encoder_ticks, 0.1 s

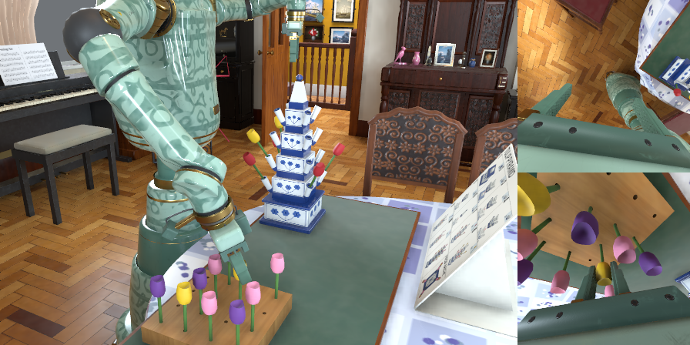R joints 52 84 -97 79 130 -32 -49, 333 -570 119, 30 16 -94, -48 88 0, 25. L joints 98 76 -83 125 -125 123 -172, 346 340 422, 0 0 -100, 1 -100 0, 110. Torso joints 441. Base. Camera 469 -1248 568, -14 93 -34, 99 16 1
2638,3004,939,2946,3530,1679,1488,25,3158,2917,1106,3475,630,3442,89,110,441,0,0,2048

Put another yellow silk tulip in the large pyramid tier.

2638,3002,940,2943,3532,1676,1487,19,3158,2916,1106,3474,630,3442,89,110,441,0,0,2048
